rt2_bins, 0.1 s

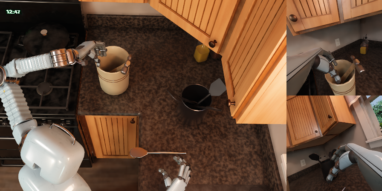R 422 -262 206, 39 83 -40, 89 -22 40, 64, tips 16 46 128, 25 127 127, 6 127 127, -11 127 122, -27 129 106. L 532 286 318, 20 -38 -90, -89 -46 -1, 45, tips 16 -58 127, 25 -120 127, 6 -120 128, -11 -120 122, -28 -124 106. Camera 38 -426 1413, 39 34 -86, 70 -71 4

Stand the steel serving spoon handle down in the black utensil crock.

0 122 128 120 118 117 128 117 128 129 128 128 129 128 128 128 128 128 128 128 128 128 128 123 128 131 128 129 128 149 128 128 128 128 128 128 128 128 128 128 128 128 128 128 128
